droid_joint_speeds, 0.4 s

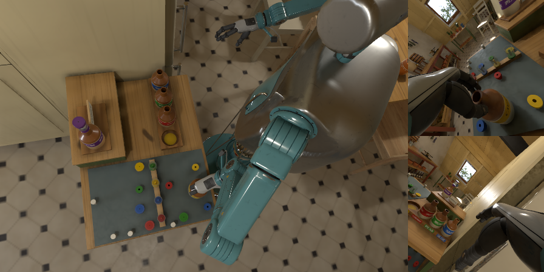R joints -2 71 -36 126 35 -7 16, 354 -201 311, 33 34 -88, 62 63 48, 96, tips 15 -12 123, 21 106 124, 4 106 125. L joints -11 66 -72 129 -18 -93 147, 106 358 152, 0 0 -100, -48 -88 0, 37, tips 15 -20 125, 24 -72 126, 7 -72 125. Torso joints 527. Base. Camera 165 535 1194, 4 -33 -94, -83 -54 15

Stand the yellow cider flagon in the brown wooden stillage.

[0.00, 0.00, 0.00, 0.00, 0.00, -0.01, 0.00, 0.00, 0.000, 0.000, 0.000, 0.000, 0.000, 0.000, 0.000, 0.000, 0.000, 0.00, -0.03, 0.00, -0.06, 0.00, 0.04, 0.00, 0.87, 0.002, -0.022, -0.006, -0.004, 0.016, -0.004, -0.002, 0.013, -0.003, 0.000, 0.000, 0.000, 0.000]
